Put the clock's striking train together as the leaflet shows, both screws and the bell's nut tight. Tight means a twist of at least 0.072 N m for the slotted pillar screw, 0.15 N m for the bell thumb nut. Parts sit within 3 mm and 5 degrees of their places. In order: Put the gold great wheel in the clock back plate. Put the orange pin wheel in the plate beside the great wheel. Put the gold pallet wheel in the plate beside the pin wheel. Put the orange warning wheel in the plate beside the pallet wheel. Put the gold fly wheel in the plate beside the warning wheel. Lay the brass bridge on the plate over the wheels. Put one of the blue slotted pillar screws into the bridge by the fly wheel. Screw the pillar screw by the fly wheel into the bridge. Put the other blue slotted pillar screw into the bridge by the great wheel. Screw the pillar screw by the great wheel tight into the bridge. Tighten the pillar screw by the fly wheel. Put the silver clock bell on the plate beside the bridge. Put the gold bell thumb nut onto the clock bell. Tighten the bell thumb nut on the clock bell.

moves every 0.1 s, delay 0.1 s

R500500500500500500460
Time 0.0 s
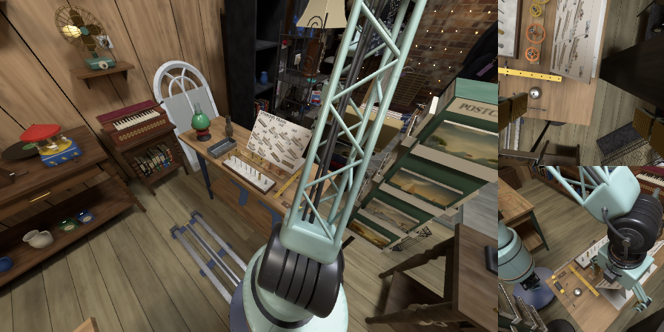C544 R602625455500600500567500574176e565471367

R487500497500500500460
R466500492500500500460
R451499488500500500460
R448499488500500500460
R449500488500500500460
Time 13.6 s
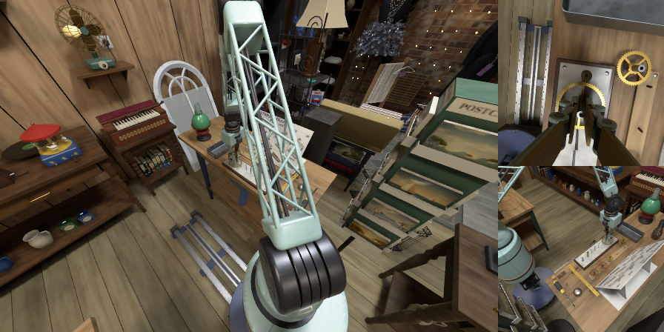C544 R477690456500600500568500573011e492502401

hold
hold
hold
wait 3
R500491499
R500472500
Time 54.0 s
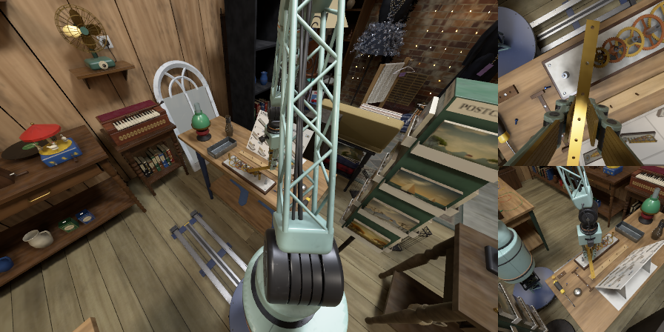C544 R532671426502600500484501599021e529477382

R456502518501528502500
R456502519501528501500
R456502519501528501500
R456502518501527502500
R457503518501527502500
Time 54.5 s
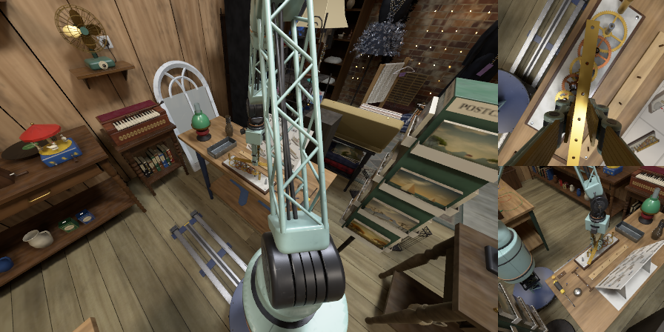C544 R508672436502600499536500593021e513482386

R461504516501525502500
R473509511501517502500
R486512506501508502500
R495509503
R500502500501501501500
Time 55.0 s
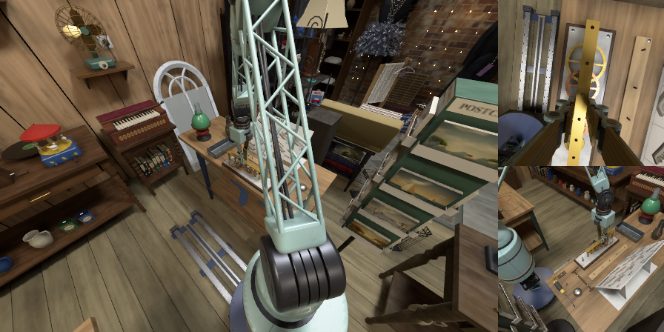C544 R491677443501600499567500574021e502487390

R501499500
hold
R500500500
R500500500500499500500
R500501500
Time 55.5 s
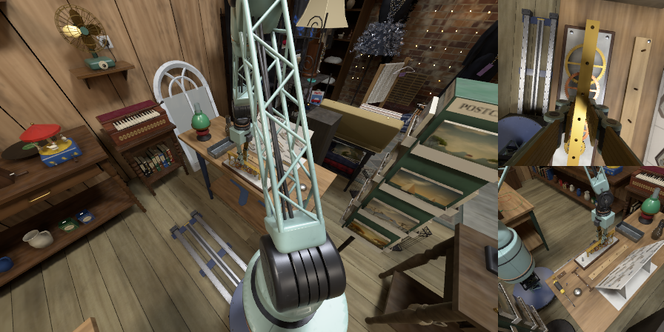C544 R491677443500600500568500573021e502488391

R500502500
R500503500
R500504500
R500505499
R500505500
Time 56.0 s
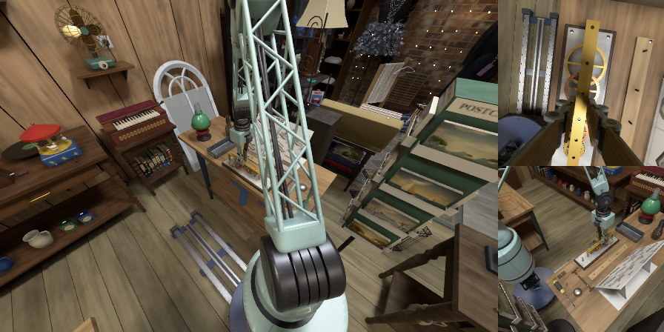C544 R491679443500600500567500574021e502489392

R500504500
hold
hold
R500499500
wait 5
R500500500500500500510
hold
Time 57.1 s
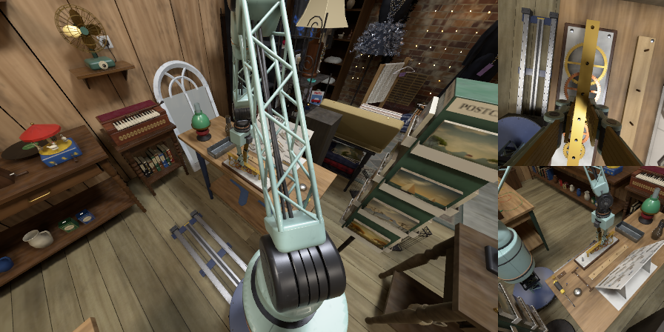C544 R491680443500600500567500574021e502489392

hold
hold
hold
hold
R505493496
R515480488
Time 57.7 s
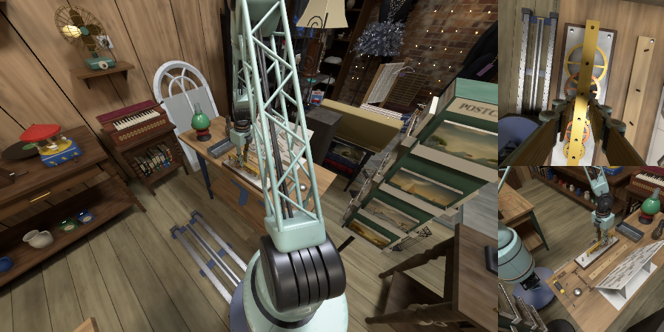C544 R491680443500600500567500574031e502489392

R525477478
R533487471
R537498468
R539501467
R539501467
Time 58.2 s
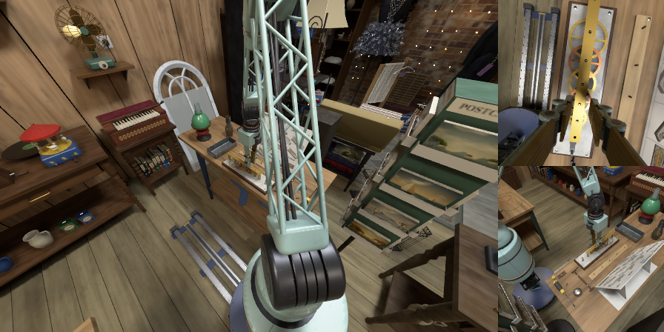C544 R505673432500600501567499574031e511480384

R539502467
R539502466
R538502467
R537505468
R536511469
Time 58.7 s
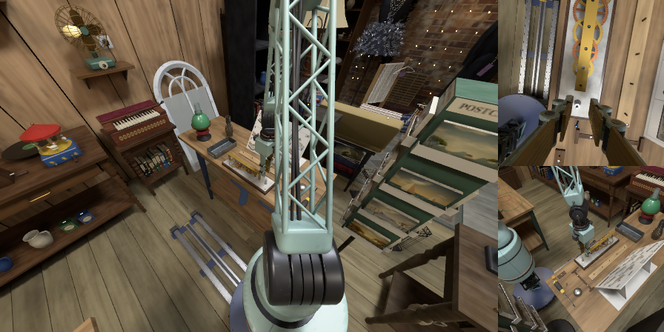C544 R526674414499600502567499574031e526476380

R530521474
R519532483
R508535492
R502529498
R500517501
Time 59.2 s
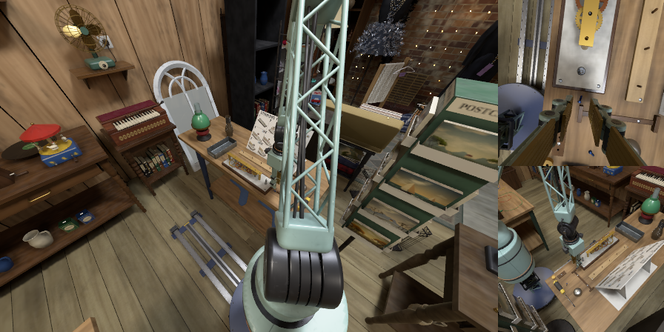C544 R539686402500600501567499574031e537484389

R500507501
hold
hold
hold
R500502500
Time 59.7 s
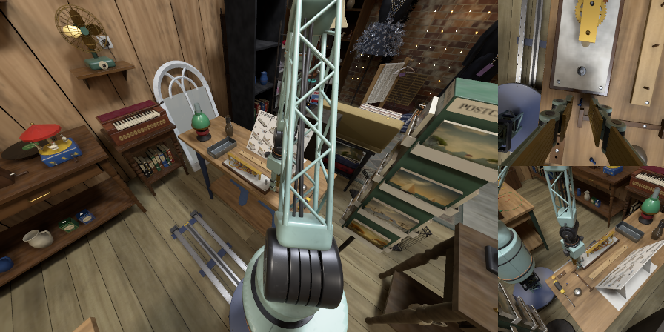C544 R539691403500600500567500574031e538489393

R501504500
R501505500
R500505499
R499506500
R499506500
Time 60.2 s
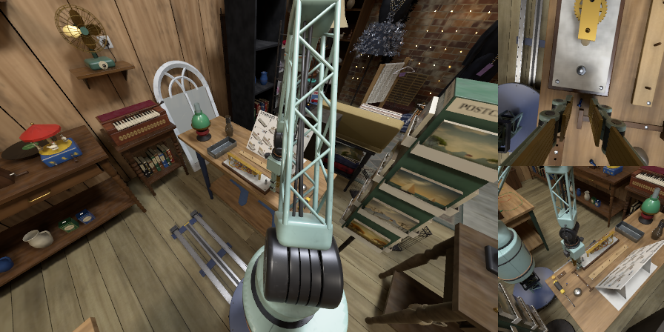C544 R539693402500600500567500574031e538490395

R500506500
R500505500
R500506500
R500506500
R501506500
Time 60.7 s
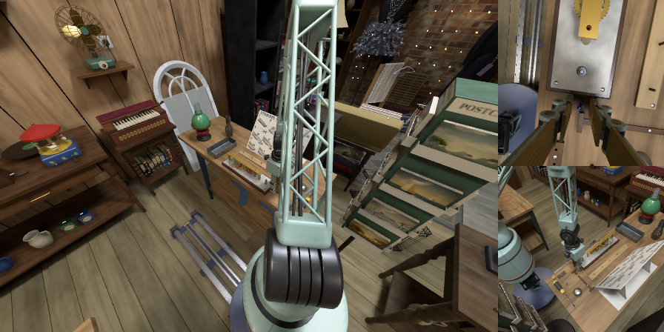C544 R539696402500600500567500574031e538493398

R500505500
R499504501
R498503502
R499502501
R499501500
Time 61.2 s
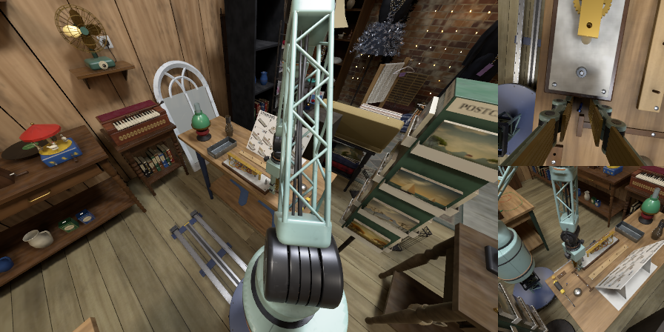C544 R538699403500600500567500574031e538496400

hold
hold
R500501500500501500469
hold
R500501500500500500500
hold
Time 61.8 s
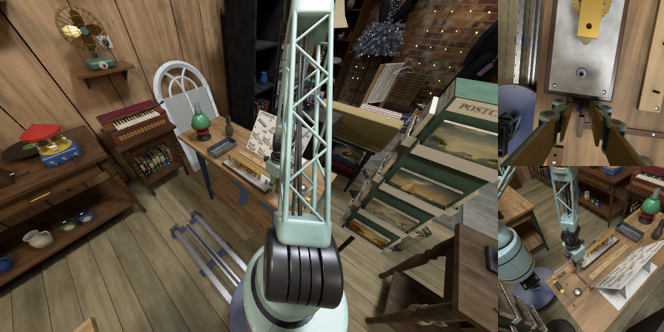C544 R538699403500600500568500574029e538496400

hold
hold
hold
hold
R499499499
R497499497
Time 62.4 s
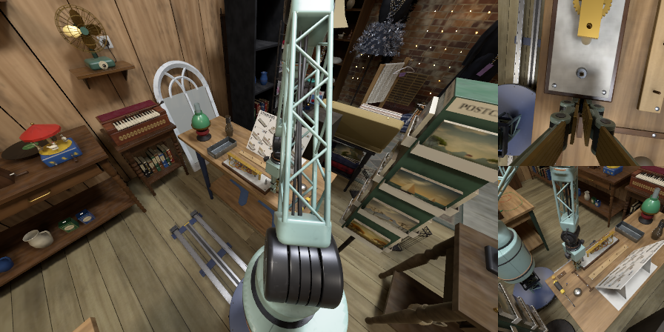C544 R538699403500600500567500574007e538496400

R495499494
R493499493
R492499492
R492500492
R494501493
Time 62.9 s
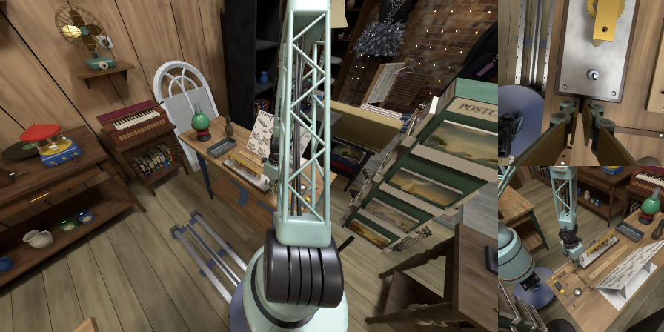C544 R535698399501600500568499574007e535496400

R496502494
R499502496
hold
hold
R500500500
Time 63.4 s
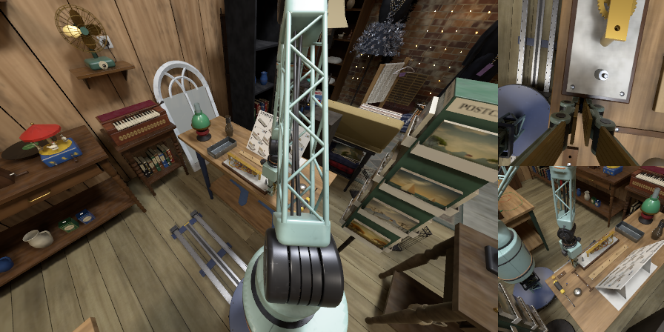C544 R534699397500600500568500574007e534496401

R500500500500500500512
hold
hold
hold
R500499500
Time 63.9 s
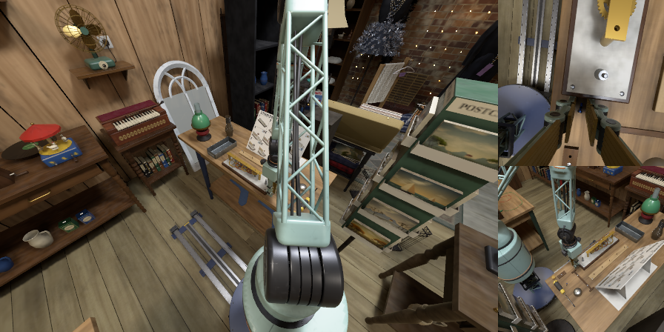C544 R534699397500600500568500574020e534496401

R503491497500503500500
R506484493500506500500
R509484491500509500500
R508491491500510500500
R505497494
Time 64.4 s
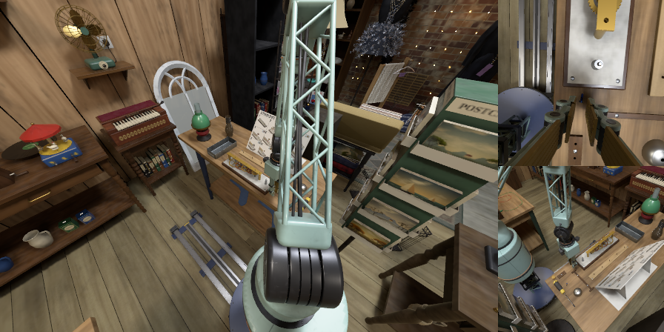C544 R536693394500600500575500567020e536491396

hold
hold
R500500500
R500500500500500500496
R501502500
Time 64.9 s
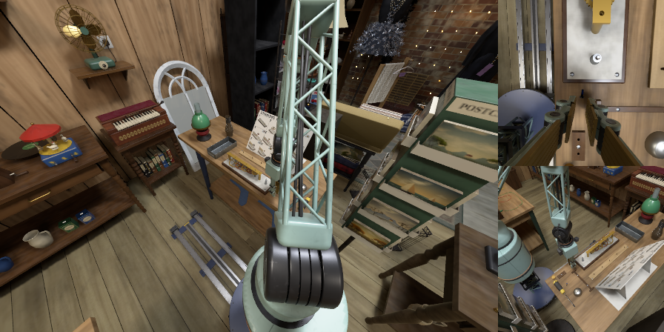C544 R537693393500600500577500564020e537490395

R501504500500499500500
R501506500500498500500
R501506500500497500500
R501506500
R500505500
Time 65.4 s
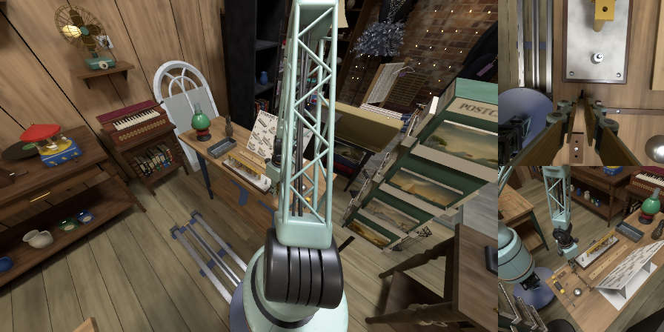C544 R538695393500600500575500567016e538492397

R500505500
R500505500
R500505500
R500505500
R500503500
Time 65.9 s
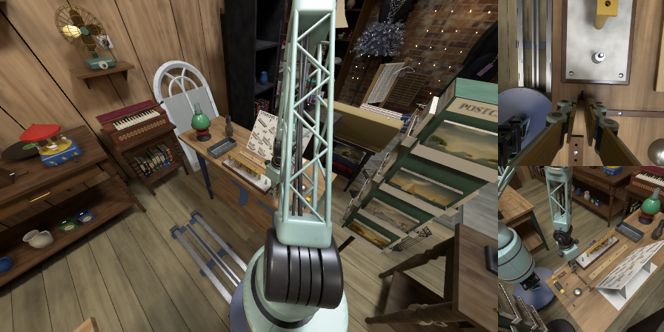C544 R538698393500600500575500567016e538495399

hold
hold
R500500500500500499492
hold
hold
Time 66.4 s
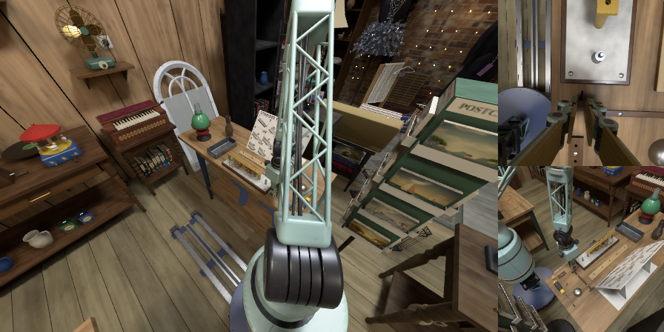C544 R538699393501600500575499567009e538496400

hold
hold
R500500500500500500497
hold
hold
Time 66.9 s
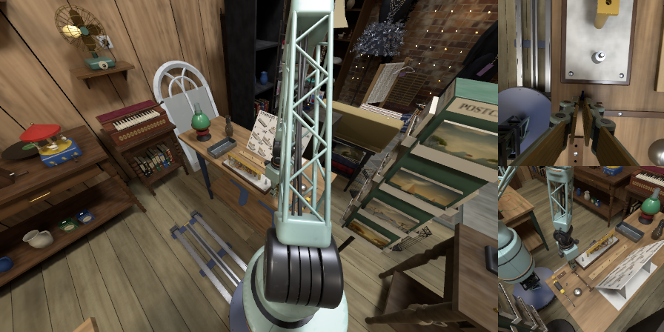C544 R538699393501600500575499567008e538496400

R499487497498500501500
R499474496498499501500
R500464508502498500500
R501464524507498500500
R500464534510496499500
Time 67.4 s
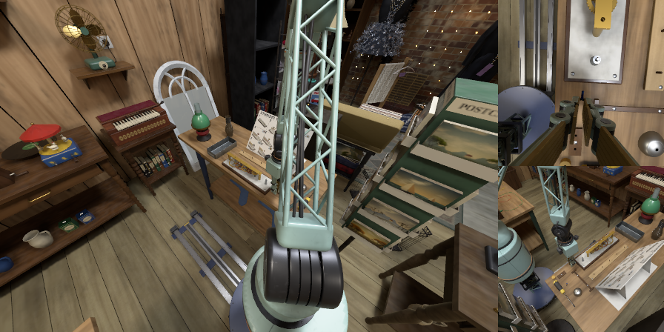C544 R537687395500600502573499568008e537487391

R499465538511494499500
R494470541512490498500
R489475542514485497500
R479485543515481494500
R473494543515480491500
